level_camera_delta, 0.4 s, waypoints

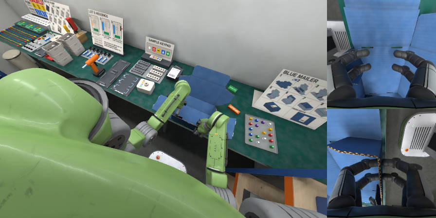R 236 720 229, -8 98 16, -46 11 -88, 0, tips 19 -7 129, 18 7 129, -18 7 129, -18 -8 129. L 107 719 386, 2 100 5, 47 -5 88, 48, tips 18 32 130, 18 -32 131, -18 -31 130, -18 33 131. Base. Camera 764, 0 88 47, 100 0 0

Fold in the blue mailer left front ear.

R501509500500499500500t500515489i500476482m500477483r500525482 L515501492500499500501t500500500i500500500m500500500r500500500 B500500500
